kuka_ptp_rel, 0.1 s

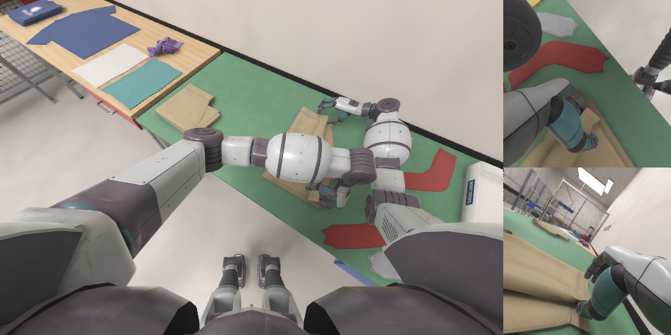R joints 36 25 8 62 84 -76 -81, 755 -382 843, 29 41 -86, 49 71 50, 56, tips 21 20 153, 30 96 155, 6 96 155. L joints 63 -4 -94 98 54 -92 -23, 332 -260 840, 33 46 -82, 47 67 57, 56, tips 22 -20 153, 30 -95 154, 6 -96 154. Torso joints 554. Base. Head 0 63. Camera 112 0 1513, 45 0 -89, 0 -100 0

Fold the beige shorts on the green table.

R: PTP_REL {A1 -0.05, A2 0.23, A3 -0.55, A4 0.72, A5 -0.77, A6 0.08, A7 1.18}
R: GRIP(57.0)
R: SET_thumb({thumb_x -0.1, thumb_y -1.0, thumb_z 0.0})
R: SET_middle({middle_x 0.0, middle_y 1.3, middle_z -0.1})
L: PTP_REL {A1 -0.10, A2 0.44, A3 0.45, A4 0.31, A5 0.25, A6 0.57, A7 -0.36}
L: GRIP(56.9)
L: SET_index({index_x 0.4, index_y -1.5, index_z -0.1})
L: SET_middle({middle_x -0.2, middle_y -1.5, middle_z 0.0})
